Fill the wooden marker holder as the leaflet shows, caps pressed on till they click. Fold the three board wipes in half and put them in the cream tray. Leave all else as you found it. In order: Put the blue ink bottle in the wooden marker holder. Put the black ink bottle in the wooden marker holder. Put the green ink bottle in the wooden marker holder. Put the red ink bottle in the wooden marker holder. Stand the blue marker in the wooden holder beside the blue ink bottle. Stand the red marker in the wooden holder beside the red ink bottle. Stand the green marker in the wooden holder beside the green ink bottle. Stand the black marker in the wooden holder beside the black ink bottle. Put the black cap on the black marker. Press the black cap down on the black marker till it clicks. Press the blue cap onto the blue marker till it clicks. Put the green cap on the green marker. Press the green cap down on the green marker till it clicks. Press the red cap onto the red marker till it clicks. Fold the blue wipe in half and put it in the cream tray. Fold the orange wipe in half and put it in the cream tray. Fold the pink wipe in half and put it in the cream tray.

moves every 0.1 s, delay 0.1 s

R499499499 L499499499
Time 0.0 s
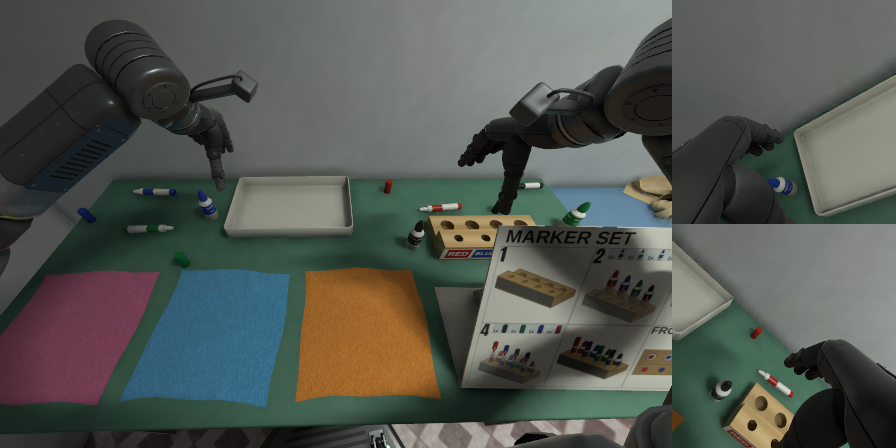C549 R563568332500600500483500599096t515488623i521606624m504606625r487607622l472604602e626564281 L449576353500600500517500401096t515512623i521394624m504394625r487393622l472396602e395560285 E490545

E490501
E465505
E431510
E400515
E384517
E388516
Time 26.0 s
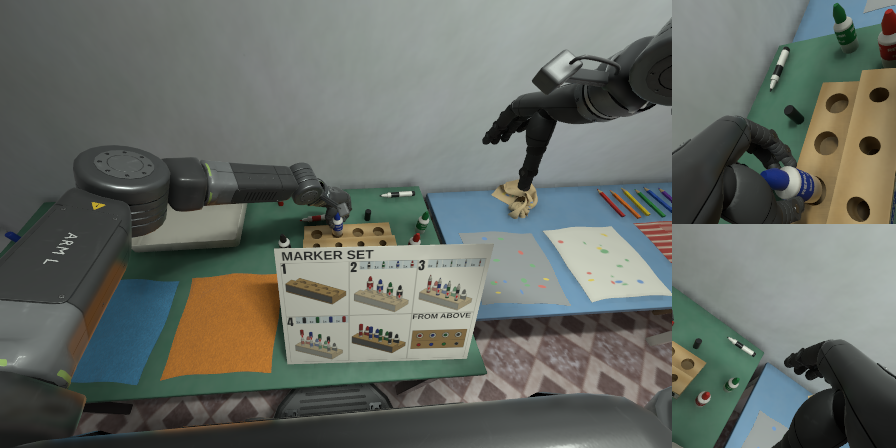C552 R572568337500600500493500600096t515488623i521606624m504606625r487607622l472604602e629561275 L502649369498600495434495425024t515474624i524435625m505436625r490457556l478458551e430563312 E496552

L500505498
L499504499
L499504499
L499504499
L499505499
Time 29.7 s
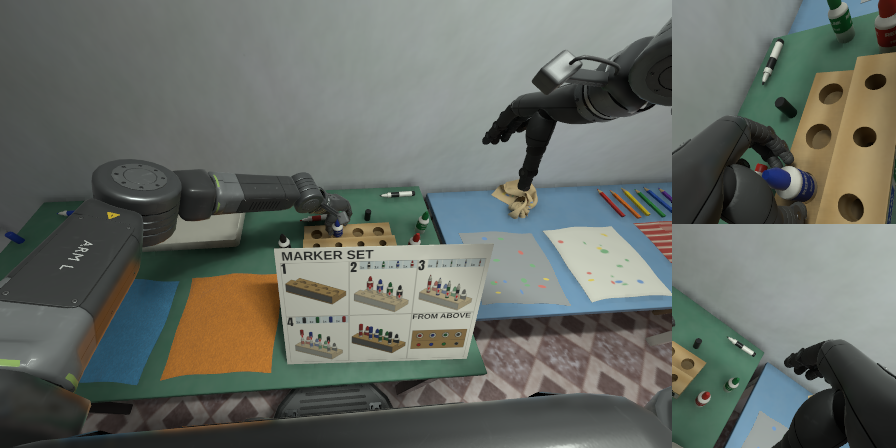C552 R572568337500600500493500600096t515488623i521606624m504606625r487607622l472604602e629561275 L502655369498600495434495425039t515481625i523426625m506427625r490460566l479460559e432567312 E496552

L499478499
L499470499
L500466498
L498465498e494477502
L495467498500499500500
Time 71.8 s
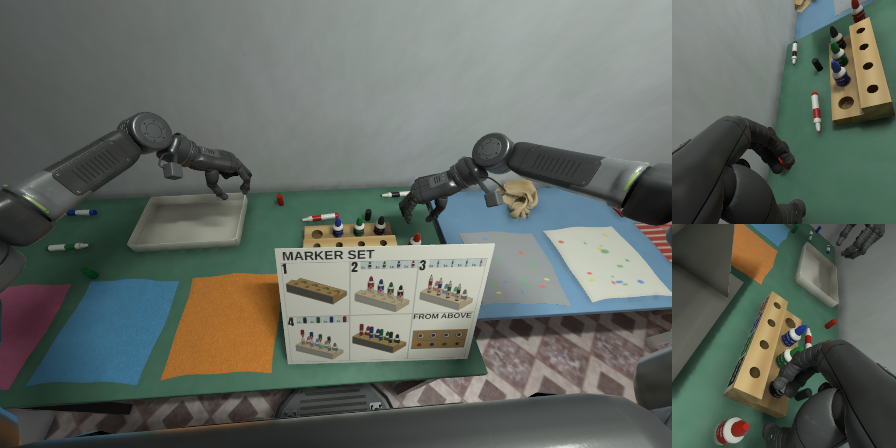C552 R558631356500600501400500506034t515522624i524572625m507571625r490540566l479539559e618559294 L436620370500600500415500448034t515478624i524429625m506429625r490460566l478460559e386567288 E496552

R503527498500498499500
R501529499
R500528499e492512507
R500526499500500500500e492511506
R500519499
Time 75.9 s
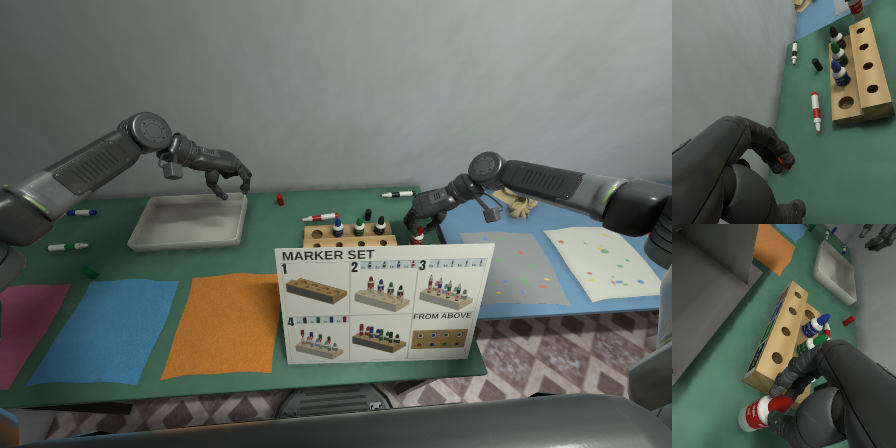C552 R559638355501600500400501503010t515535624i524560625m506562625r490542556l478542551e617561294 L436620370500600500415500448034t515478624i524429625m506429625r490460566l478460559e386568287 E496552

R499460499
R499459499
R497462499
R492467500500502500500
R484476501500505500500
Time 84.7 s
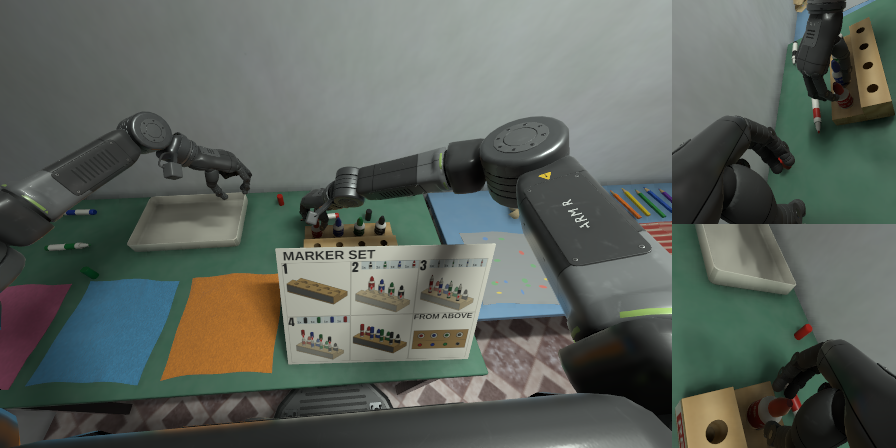C552 R488646366501600500425501566029t514525624i524569625m506570625r490540566l478539559e567557321 L436620370500600500415500448034t515478624i524429625m506429625r490460566l478460559e387567287 E496552

R501473499
R501469499
R502466499500501500500e506478499
R504467499500503500500e507477498
R506468499500507500500e506478498
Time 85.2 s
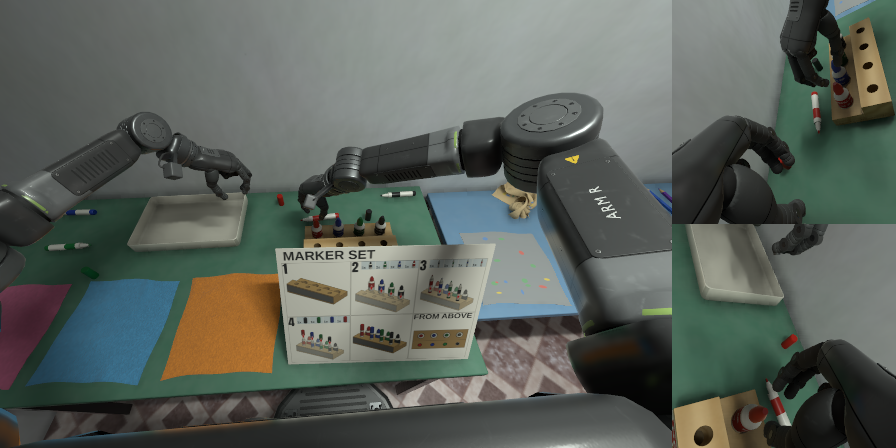C552 R488632366500600500426500568029t514525624i524569625m506570625r490540566l478540559e570548320 L436620370500600500415500448034t515478624i524429625m506429625r490460566l478460559e387567287 E496552

R509471499500510500500e509482497
R511470499500513501500e511481496
R513472499500514501500
R513472499500514500500
R513472499500514500500
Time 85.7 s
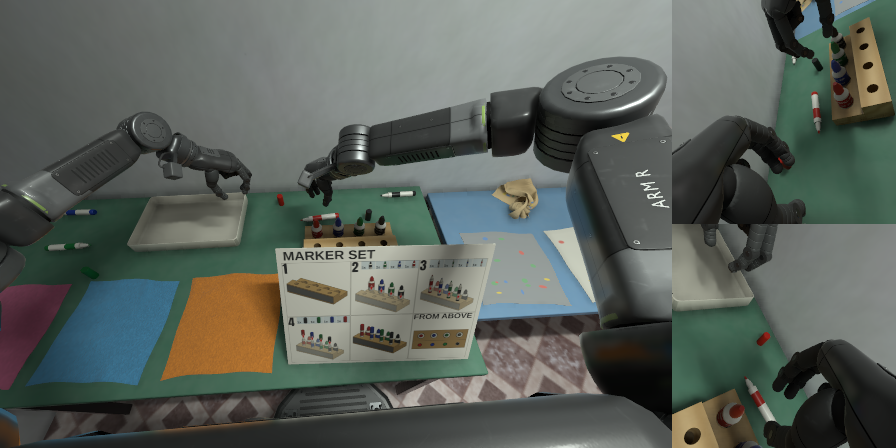C552 R493618366500600500442500581029t514525624i524569625m506570625r490540566l478540559e575539319 L436620370500600500415500448034t515478624i524429625m506429625r490460566l478460559e387567287 E496552

R512472499500515500500
R513472499500515500500e504481495
R512474499500513500500
R511476499500512500500
R508482498499509500500
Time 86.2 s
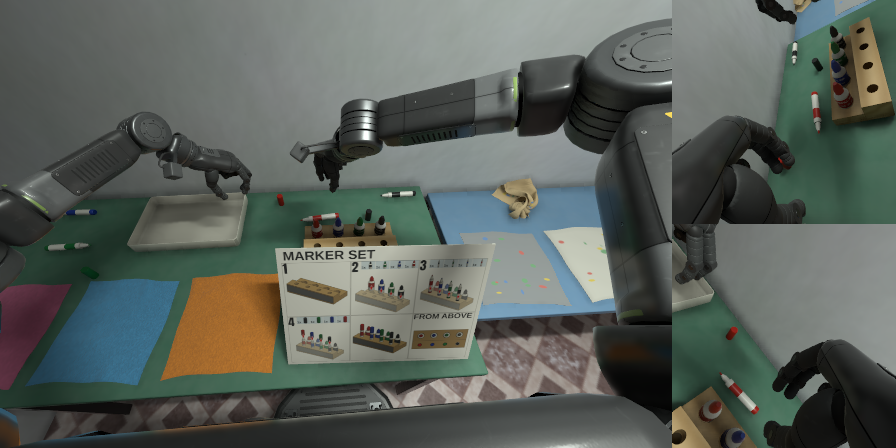C552 R498606366499600500462499593029t514525624i524569625m506570625r490540566l478540559e578531316 L436620370500600500415500448034t515478624i524429625m506429625r490460566l478460559e387567287 E496552

R506487499500506500500
R504492499500503500500
hold
hold
hold
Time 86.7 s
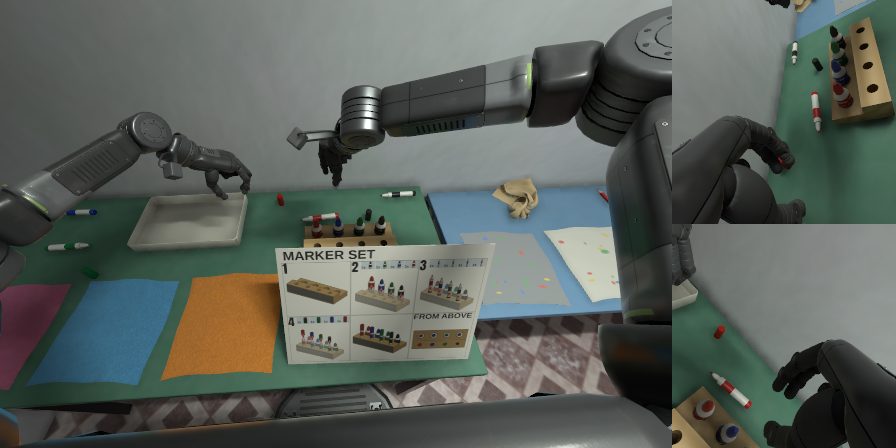C552 R500602366499600500468500595029t514525624i524569625m506570625r490540566l478540559e579529315 L436620370500600500415500448034t515478624i524429625m506429625r490460566l478460559e387567287 E496552

hold
B500503500
B500509500
B500515500
B500521500
B500526500
B500532501
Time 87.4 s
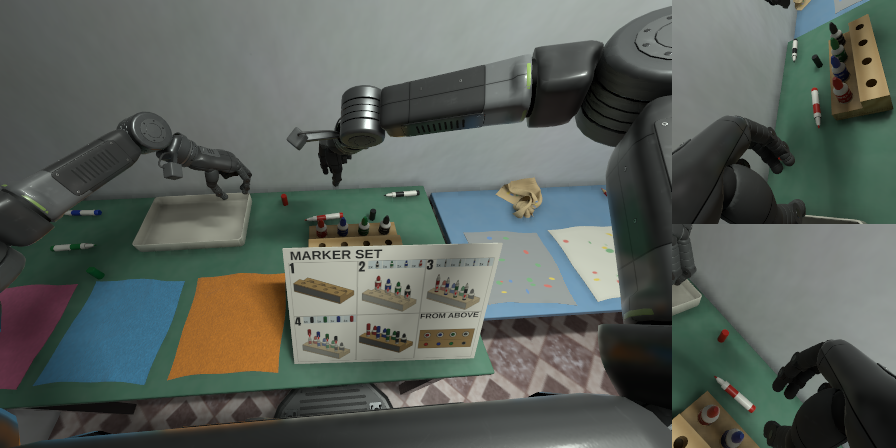C552 R499602366499600500468500595029t514525624i524569625m506570625r490540566l478540559e576529315 L436619370500600500415500448034t515478624i524429625m506429625r490460566l478460559e384567287 E496552

B500537501
B500542500
B500546500
B500550501
B500555501
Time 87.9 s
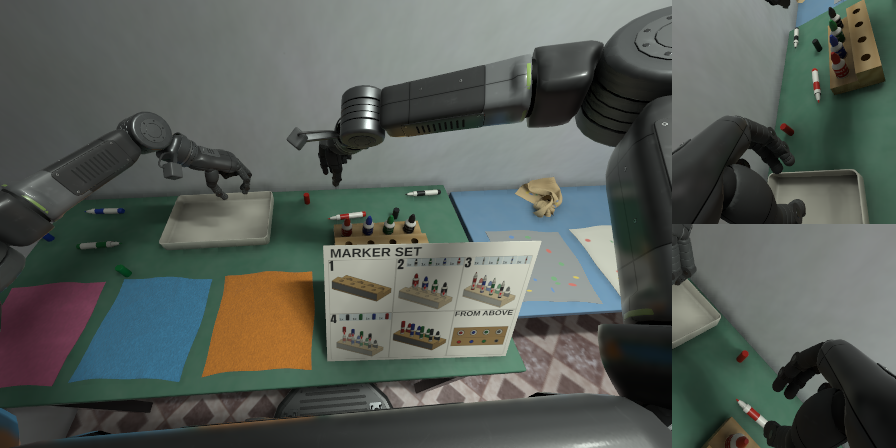C552 R499602366499600500468500595029t514525624i524569625m506570625r490540566l478540559e575529315 L436619370500600500415500448034t515478624i524429625m506429625r490460566l478460559e383567287 E496552

B500557500
B500560500
B500562501
B500565501
B500566500
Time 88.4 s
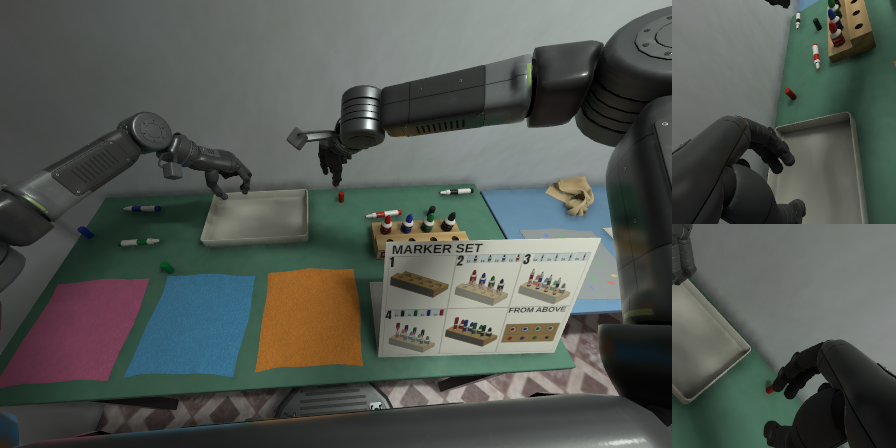C552 R499602366499600500468500595029t514525624i524569625m506570625r490540566l478540559e578529315 L436620370500600500415500448034t515478624i524429625m506429625r490460566l478460559e387567287 E496552

B500566500
B500566501
B500565501
B500565501
B500563501
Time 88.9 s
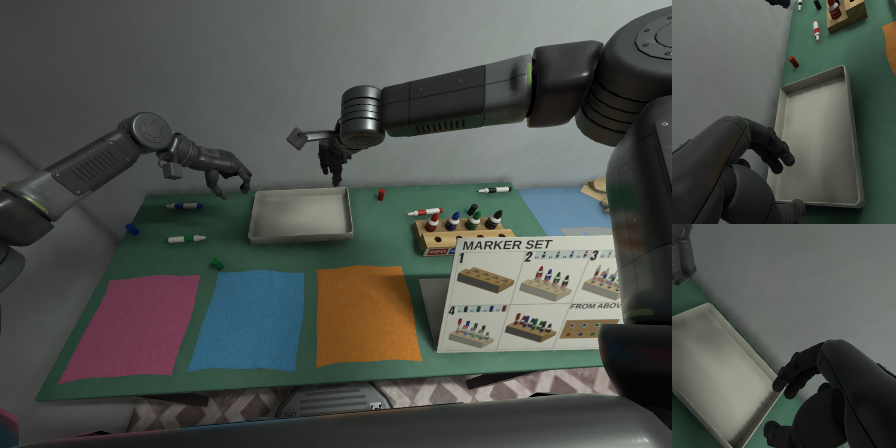C552 R500602366500600500468500595029t514525624i524569625m506570625r490540566l478540559e576529315 L436620370500600500415500448034t515478624i524429625m506429625r490460566l478460559e384567287 E496552

B500561500
B500559500
B500555500
B500553501
B500547501
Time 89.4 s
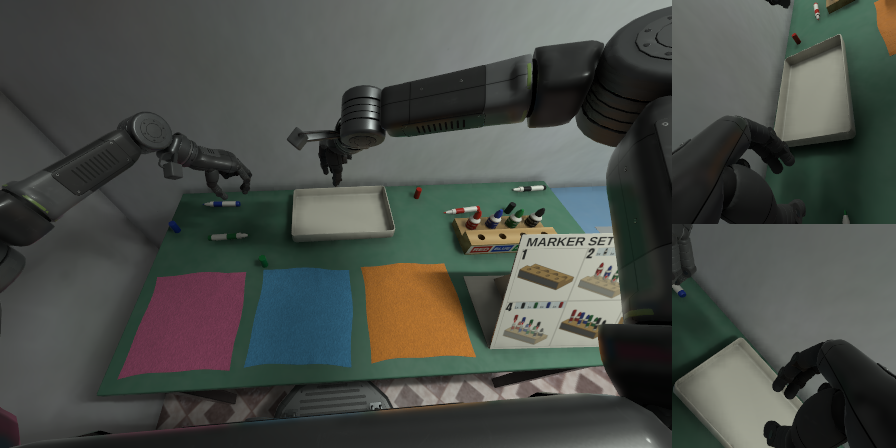C552 R500602366500600500468500595029t514525624i524569625m506570625r490540566l478540559e577529315 L436620370500600500415500448034t515478624i524429625m506429625r490460566l478460559e385567287 E496552

B500543501
B500539500
B500534500
B500528500
B500523500
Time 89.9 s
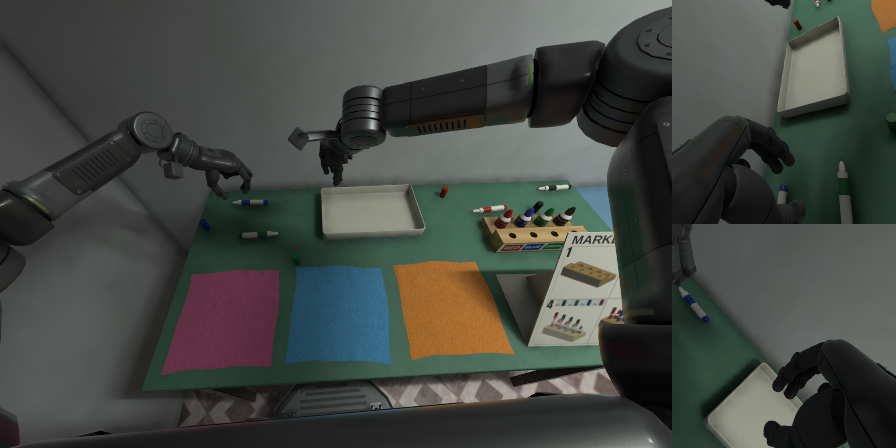C552 R500602366500600500468500595029t514525624i524569625m506570625r490540566l478540559e579529315 L437620370500600500415500448034t515478624i524429625m506429625r490460566l478460559e386567287 E496552

B500517500
B500511500
hold
hold
hold
